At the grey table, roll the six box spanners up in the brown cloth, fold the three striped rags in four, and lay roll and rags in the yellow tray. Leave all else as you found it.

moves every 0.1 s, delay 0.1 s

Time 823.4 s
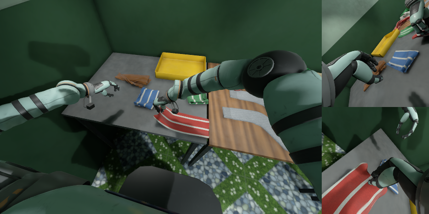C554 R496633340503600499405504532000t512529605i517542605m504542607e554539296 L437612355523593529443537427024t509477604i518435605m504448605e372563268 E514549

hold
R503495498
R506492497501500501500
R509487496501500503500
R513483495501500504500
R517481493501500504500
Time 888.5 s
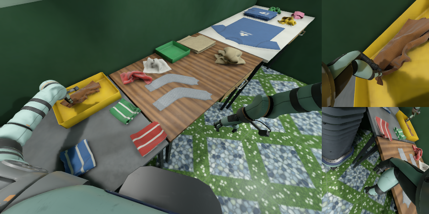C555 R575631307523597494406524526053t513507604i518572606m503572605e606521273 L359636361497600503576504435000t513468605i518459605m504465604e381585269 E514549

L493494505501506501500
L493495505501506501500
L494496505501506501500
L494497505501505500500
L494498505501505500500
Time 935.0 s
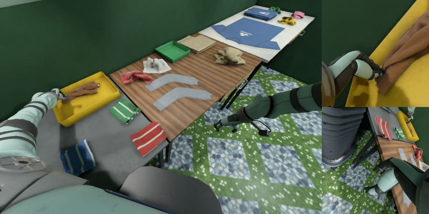C555 R575631307523597494406524526053t513507604i518572606m503572605e606521273 L336643375482593531547535419000t513469605i518459605m504461605e387582283 E514549

hold
Lt501478490i498510495m500499498
Lt496508499i499492502m500491500
hold
Li502492502m500492501
L501498498i502492501
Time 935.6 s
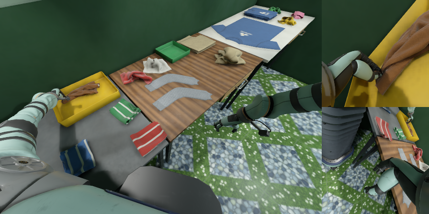C555 R575631307523597494406524526053t513507604i518572606m503572605e606521273 L336643375482594531547535419005t510472604i516454606m504455605e387582283 E514549

Li501492501
Li501492500
Li500492500
hold
Li500499499
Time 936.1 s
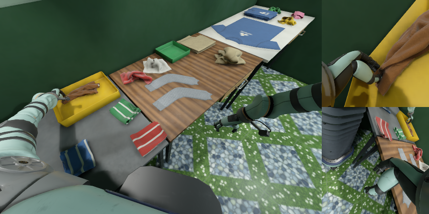C555 R575631307523597494406524526053t513507604i518572606m503572605e606521273 L336643375482594531547535419017t509476604i518442607m504450606e387582283 E514549

hold
Li500502498
Li500502498
L501497499i500502499
L502495499i500501500
L502493498
L501491498
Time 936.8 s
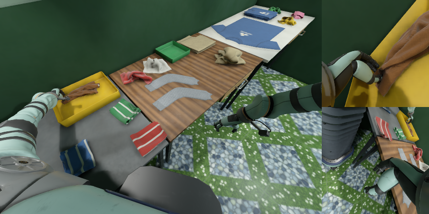C555 R575631307523597494406524526053t513507604i518572606m503572605e606521273 L336643375482593531547535419017t509476604i518443605m504450606e387582283 E514549

L501490498
L502489498
L502488498
L503486498
L505484498
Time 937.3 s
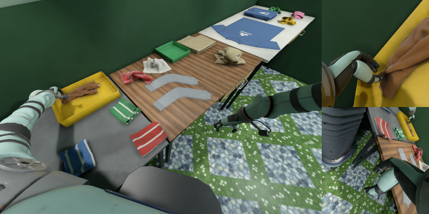C555 R575631307523597494406524526053t513507604i518572606m503572605e606521273 L337638375482594531547535419017t509476604i518444605m504450606e384581280 E514549

L507483499499500499500
L509483500498500499500
L512483500498500499500
L518486502498500498500
L523488504497500498500
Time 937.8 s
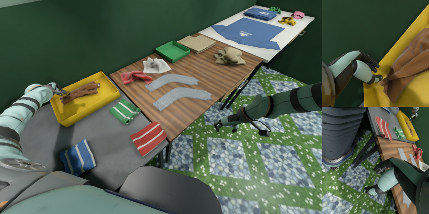C555 R575631307523597494406524526053t513507604i518572606m503572605e606521273 L341631375483594528548533418017t509476604i518444605m504450606e380578275 E514549

L527490505496499498500
L530492506496499498500
L533493507496499498500e504500508
L533493507497499497500
L531495507497499497500
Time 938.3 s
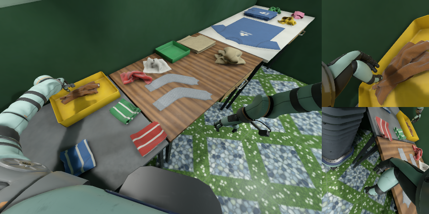C555 R575631307523597494406524526053t513507604i518572606m503572605e606521273 L358626379487597521550525417017t509476604i518444605m504450606e381578277 E514549

L530497508496499497500
L528499508496499498500
L527500508497498498500
L527502508497498498500
L526502508497499498500
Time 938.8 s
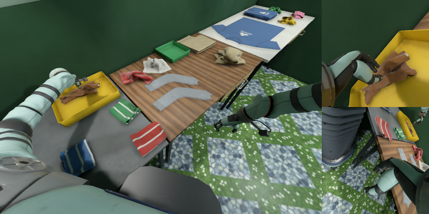C555 R575631307523597494406524526053t513507604i518572606m503572605e605521272 L372626383491598515554517417017t509476604i518444605m504450606e386580283 E514549

L524502508497499498500
L521502507497499498500
L515500504
L510499502499500499500
hold
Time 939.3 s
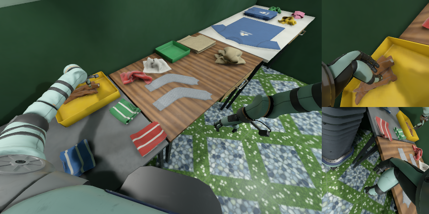C555 R575631307523597494406524526053t513507604i518572606m503572605e605521272 L384628387494599509556511418017t509476604i518444605m504450606e392583289 E514549

hold
hold
L501498499
Lt503502500m500493499
L501500498t503505500i500496500m500490499
L500503498m500491500
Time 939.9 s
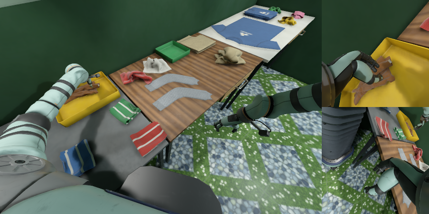C555 R575631307523597494406524526053t513507604i518572606m503572605e605521272 L385629388494599508556510418022t511478604i518443605m504445605e393583290 E514549

L500507498499499499500i500497500
L500510497498498498500
L499512497498498498500
L499513497497499499500
L500513498498499499500
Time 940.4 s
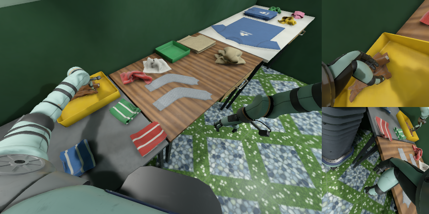C555 R575631307523597494406524526053t513507604i518572606m503572605e605521272 L384635387497600505558506419028t512481604i518440605m504440605e395585291 E514549

L500511498499499499500
L500509498
L500508498
L501506498500500500500
L501506498
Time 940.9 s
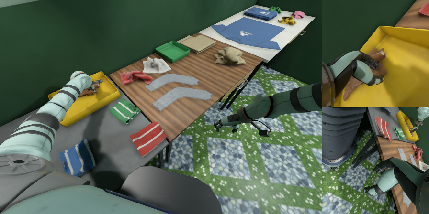C555 R575631307523597494406524526053t513507604i518572606m503572605e605521272 L384642387498600503559504419028t512481604i518440605m504440605e397586292 E514549

L500505499
L500504499
L501503499
L501501499
hold
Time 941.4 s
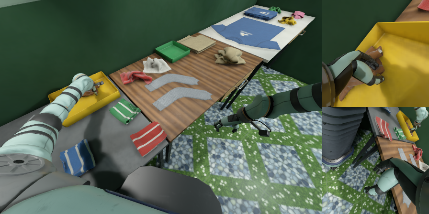C555 R575631307523597494406524526053t513507604i518572606m503572605e605521272 L384645387498600503559504419029t512481604i518440605m504440605e399587293 E514549

Lt501500501
Lt501501501
hold
Lt501498500i500503500m500503500
Lt501495500i500505500m500505500
Li500505500m500506500
Lt500495500i500505500m500506500
Lt500495500i500505500m500506500
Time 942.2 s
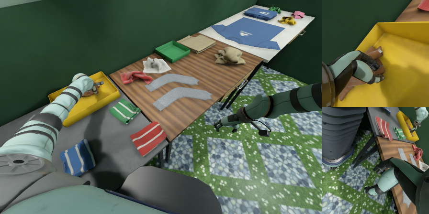C555 R575631307523597494406524526053t513507604i518572606m503572605e605521273 L384645387498600503559504419020t513478605i518445605m504445606e399587293 E514549

Lt500495500i500505500m500506500
Lt500494500i500506500m500506500
Lt500494500i500506500m500506500
Lt500494500i500506500m500506500
Lt500493499i500506499m500506499
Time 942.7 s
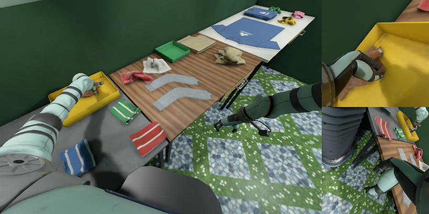C555 R575631307523597494406524526053t513507604i518572606m503572605e605521273 L384645387498600503559504419006t512472605i518452606m504453606e399587293 E514549

Lt500493499i500506499m500506499
Lt500493499i500506499m500506499
hold
Lt500497499m500503499
Lt501483494i499510496m501506497
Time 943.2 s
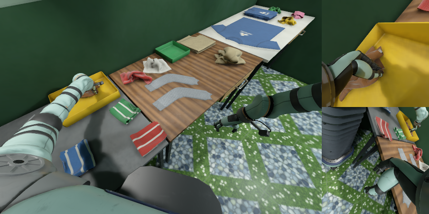C555 R575631307523597494406524526053t513507604i518572606m503572605e605521273 L384645387498600503559504419000t513469605i519458606m504459606e399587293 E514549

Lt503470486i497518491m501511494
Lt505462479i496524487m501514492
Li496523487
Lt505463479i496523487
hold
Lm501513492
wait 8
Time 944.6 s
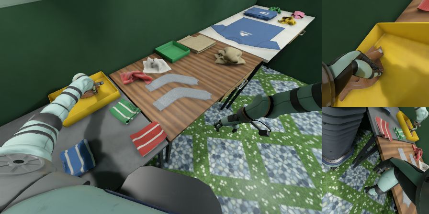C555 R575631307523597494406524526053t513507604i518572606m503572605e605521273 L384645387498600503559504419000t511466605i518459605m503459606e399587293 E514549

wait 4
L500499499
L500498499
L500495500
L500492500501500501500
L500490500502501501500
L500490500
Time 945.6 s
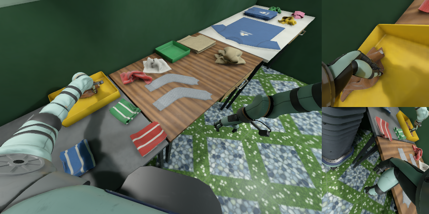C555 R575631307523597494406524526053t513507604i518572606m503572605e605521272 L384643387497600504558505419000t511466605i518459605m503459606e399587293 E514549

L499490500501501501500
L499489501502501502500
L498490502503502502500
L498491503503502502500
L498491504503502502500
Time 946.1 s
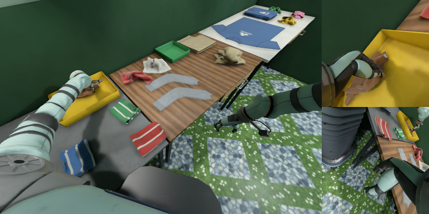C555 R575631307523597494406524526053t513507604i518572606m503572605e605521272 L383638389494599508556510418000t511466605i518460605m503459606e397586292 E514549

L497491504504502502500
L497492503504502502500
L498493502503502502500
L499494501
L499495500501500501500
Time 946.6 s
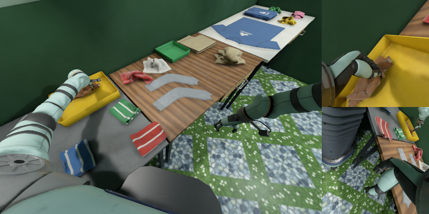C555 R575631307523597494406524526053t513507604i518572606m503572605e605521272 L381635391491599514553516416000t511466605i518460605m503459606e396585292 E514549

L500497500501500501500
hold
hold
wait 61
L500497499501500500500
L500497501502501501500
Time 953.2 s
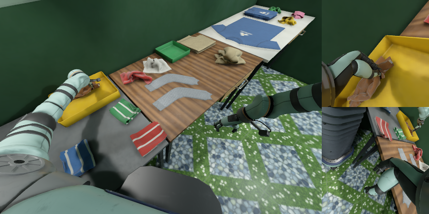C555 R575631307523597494406524526053t513507604i518572606m503572605e605521272 L381635392491598515552517417000t510465605i518460605m503459606e396585292 E514549

L499496502503502501500
L498496503503502502500
L497496504504502503500
L497496505505502503500
L497496505505502502500
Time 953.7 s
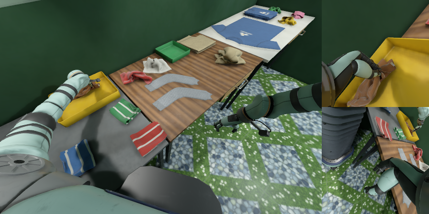C555 R575631307523597494406524526053t513507604i518572606m503572605e605521272 L380634394488597520549523416000t510465605i518460605m503459606e396585292 E514549

L497496505504502502500
L497496505504502503500
L498497506504502503500
L498499505504502502500
L497500504504502502500
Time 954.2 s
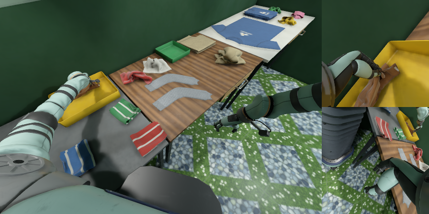C555 R575631307523597494406524526053t513507604i518572606m503572605e605521272 L378633398485595528545532416000t510466605i518460605m503459606e397585293 E514549

L497501504503501502500
L498501504503501501500
L498501505503501501500
L497501505503501501500
L498501504503501501500
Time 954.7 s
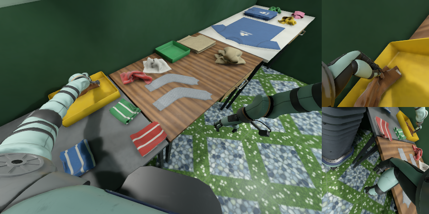C555 R575631307523597494406524526053t513507604i518572606m503572605e605521272 L376635401483592534541538417000t510466605i518460605m503459606e400585295 E514549

L498501504503501502500
L498501503502501502500
L498500503502501501500
L499499502502501501500t507465480
L500498500
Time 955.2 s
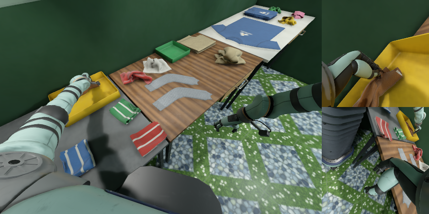C555 R575631307523597494406524526053t513507604i518572606m503572605e605521272 L374637405482590539539543418000t510466605i518460605m503459606e404584299 E514549

hold
hold
hold
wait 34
L501498499
L501499499501500500500
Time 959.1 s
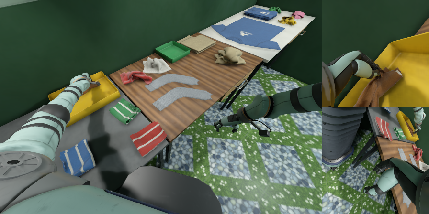C555 R575631307523597494406524526053t513507604i518572606m503572605e605521272 L374637405481590539538544418000t510465605i518460605m503458606e405584300 E514549

L501500499
L500501499501500501500
L500501500
L500501500502500501500
L500501499
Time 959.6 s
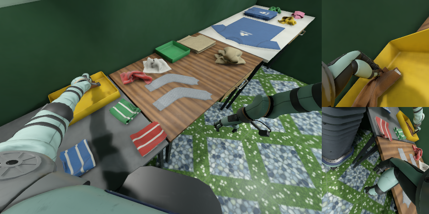C555 R575631307523597494406524526053t513507604i518572606m503572605e605521272 L373639406481589541538545419000t510465605i518460605m503458606e408584302 E514549

L500500499e513494511
L501500499501500500500e514493511
Le511495508
hold
hold
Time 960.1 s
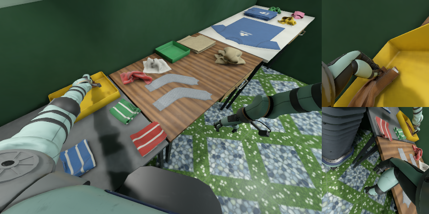C555 R575631307523597494406524526053t513507604i518572606m503572605e605521272 L373640407480588543537547420000t510465605i518460605m503458606e414582306 E514549

hold
hold
Lt506471484i498517491m501510494
Lt500500498i499492502m501491500
Lt499512500
Lt498511500i499492502
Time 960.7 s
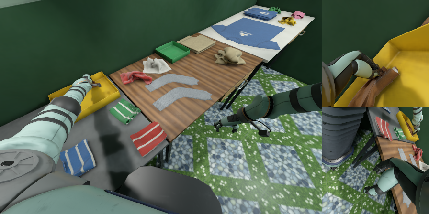C555 R575631307523597494406524526053t513507604i518572606m503572605e605521272 L373640407480588543537547420000t510465604i518457606m506454607e414582307 E514549

Li500492501m498498499
Li500492501
Li501492501
Li501492500
Li501492500
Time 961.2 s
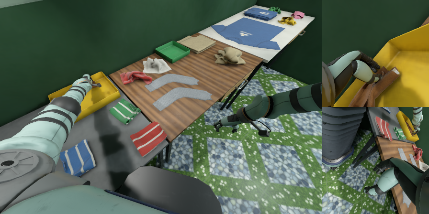C555 R575631307523597494406524526053t513507604i518572606m503572605e605521272 L373640407480588543537547420014t509475604i517446608m503450605e414582307 E514549

Li500495499
Li500500499
Li500503498
Lt500501500i500504499
Li500502499
hold
L501496497
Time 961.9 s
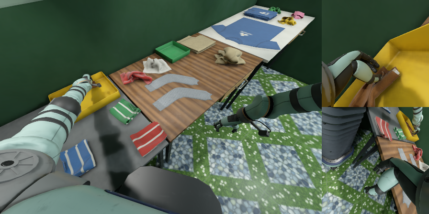C555 R575631307523597494406524526053t513507604i518572606m503572605e605521272 L373640407480588543537547420016t509475604i518443606m503450605e414582307 E514549

L501493497
L501491497
L501490497
L502489497
L503488497
